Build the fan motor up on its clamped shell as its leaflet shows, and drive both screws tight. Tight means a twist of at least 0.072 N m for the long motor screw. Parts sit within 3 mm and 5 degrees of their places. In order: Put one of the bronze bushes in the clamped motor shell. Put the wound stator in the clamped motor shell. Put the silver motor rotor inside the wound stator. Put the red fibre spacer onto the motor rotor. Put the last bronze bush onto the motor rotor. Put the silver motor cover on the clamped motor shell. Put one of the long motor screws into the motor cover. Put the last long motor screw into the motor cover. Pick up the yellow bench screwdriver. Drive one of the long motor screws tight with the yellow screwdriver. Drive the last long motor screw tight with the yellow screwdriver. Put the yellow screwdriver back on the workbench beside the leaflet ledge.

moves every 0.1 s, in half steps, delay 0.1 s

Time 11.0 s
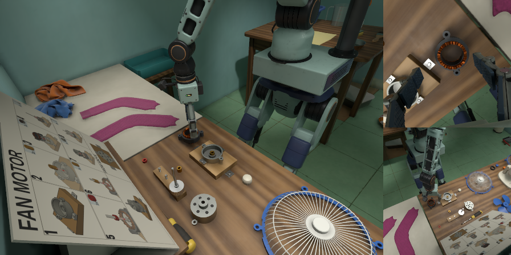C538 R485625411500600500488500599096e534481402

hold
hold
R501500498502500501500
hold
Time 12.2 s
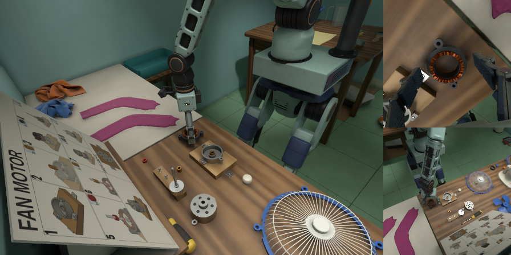C538 R484635413500600500491500600096e526487401

R500504500
hold
R500500500500500500465
hold
hold
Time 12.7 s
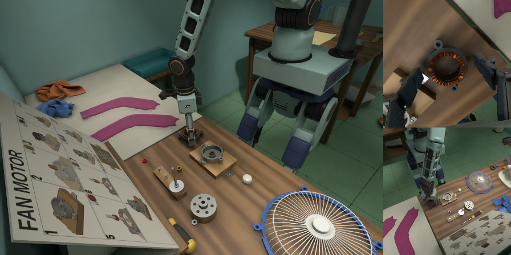C538 R484636413500600500491500600095e525488401

hold
hold
hold
hold
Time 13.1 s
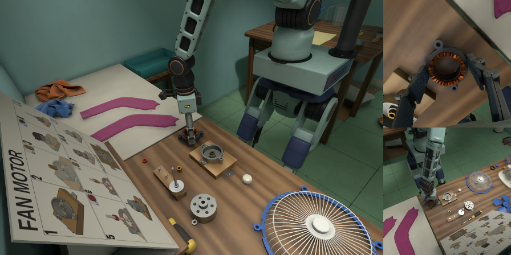C538 R484636413500600500491500600071e525488401

hold
R502472497
R505446491500504500500
R516432472500522500500
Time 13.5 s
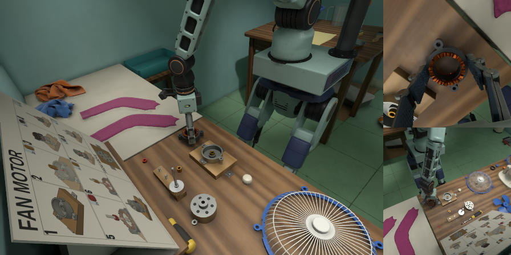C538 R484634413500600500491500600071e526487401

R527438456500542500500
R531456446500552500500
R533476445500556500500
R534490444499560497500e554508453
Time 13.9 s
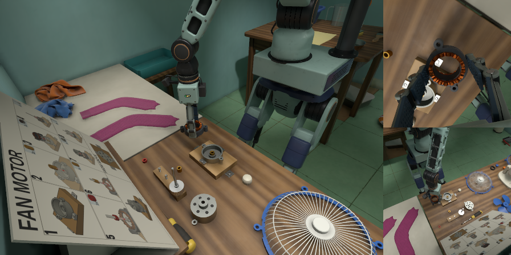C538 R489622404500600500518500598071e540480396

R534494439499560497500e554512453
R535494437500558500500
R535492437500558500500
R533494445500554500500
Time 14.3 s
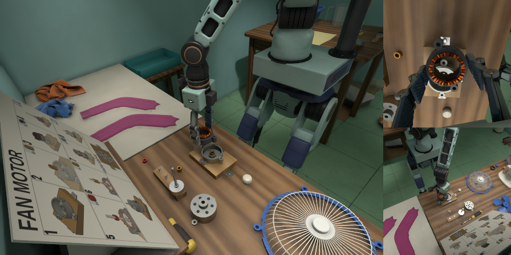C538 R496620392500600500559500581071e553482387

R526496455498544499500
R514496476498524499500
R504496493
R502498501500502500500
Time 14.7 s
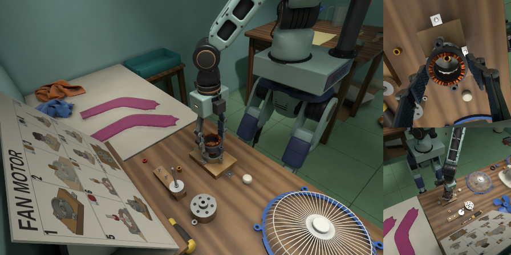C538 R502619382500600500581500558071e561484382

hold
hold
R498510499
R498524499
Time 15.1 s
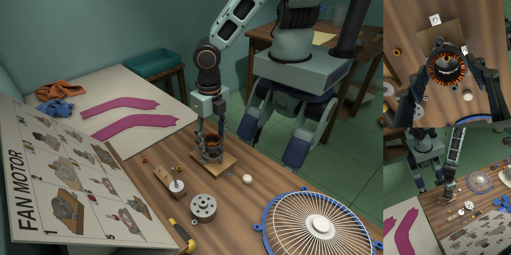C538 R502619382500600500582500557071e562484382

R498526499
R498518499
R500514500
R499514502
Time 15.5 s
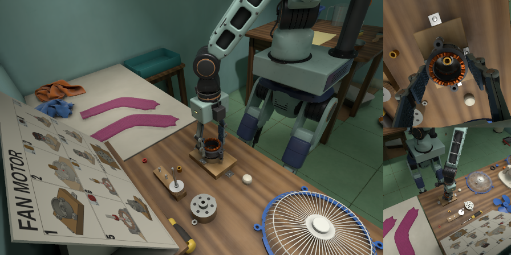C538 R502625382500600500582500557071e559487380

R500508500
R500502500
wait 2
R500504500500500500514
R500502500500500500513
